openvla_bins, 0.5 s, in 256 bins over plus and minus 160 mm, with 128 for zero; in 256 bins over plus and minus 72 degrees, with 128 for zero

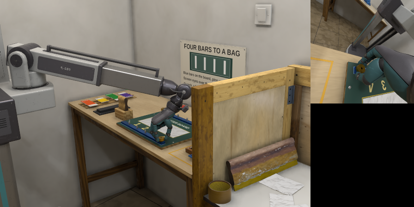R 26 152 1564, 4 96 29, -99 8 -13, 23, tips 15 27 122, 24 64 123, 6 66 124, -8 29 65, -17 31 56. Base. Camera 645, -4 -96 -29

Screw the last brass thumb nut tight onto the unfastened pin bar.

128 128 128 127 100 120 96 128 122 128 128 135 128 129 135 128 128 128 130 128 128 130 128 128 128
